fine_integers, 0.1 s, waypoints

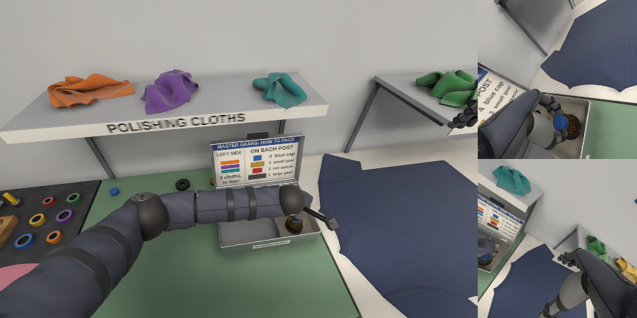R 428 -436 448, 0 0 -100, 100 0 0, 96, tips 15 -12 123, 21 106 124, 4 106 125, -13 107 122, -28 104 102. L 497 -190 86, 0 0 -100, -81 59 0, 26, tips 15 -25 124, 24 -65 126, 6 -68 126, -10 -40 63, -21 -39 57. Head 0 43. Camera 133 -1 679, 73 0 -68, 0 -100 0
42836,-43565,44810,-22212,-22200,-7,9600,1494,-1204,12306,2111,10565,12424,395,10633,12532,-1254,10668,12163,-2815,10435,10223,49709,-19000,8638,-14220,27991,-56,2610,1482,-2544,12428,2427,-6466,12644,609,-6844,12558,-978,-4005,6316,-2091,-3914,5722,1,7498

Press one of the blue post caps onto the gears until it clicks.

42830,-43518,44822,-22213,-22204,-6,9600,1492,-1200,12307,2112,10562,12425,393,10631,12533,-1256,10666,12164,-2816,10434,10224,49709,-18914,8637,-14336,27983,-7,1200,1520,-2908,12451,2341,-5993,12533,605,-6592,12482,-987,-4019,6344,-2054,-3913,5720,-41,7476
